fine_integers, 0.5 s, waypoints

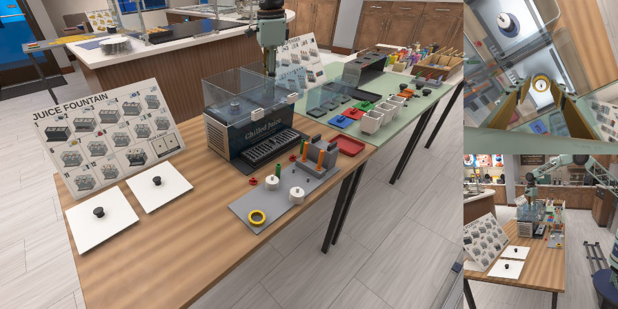R 805 -570 201, -1 0 -100, 47 -88 0, 57. Base. Camera 518 269 558, 39 -69 -61, -89 -45 -6
80461,-57014,20071,-30458,-7674,92,5690,0,0,0

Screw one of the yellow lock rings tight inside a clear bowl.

80488,-56985,20100,-30494,-7540,89,3495,2,-2,0
